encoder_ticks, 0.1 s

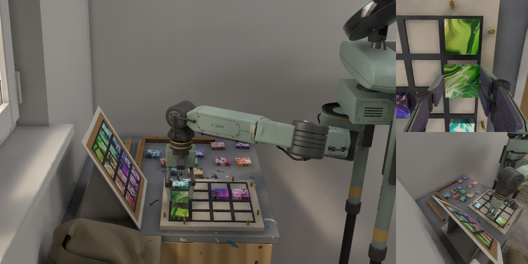R joints -66 110 89 98 70 88 -122, 720 134 61, 0 0 -100, 100 1 0, 49. Torso joints 543. Base. Camera 707 1609 847, -2 -93 -37, -100 1 3
1298,3303,3063,3159,2842,3051,661,49,543,0,0,2048

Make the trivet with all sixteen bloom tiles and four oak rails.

1297,3301,3065,3161,2844,3048,661,40,543,0,0,2048
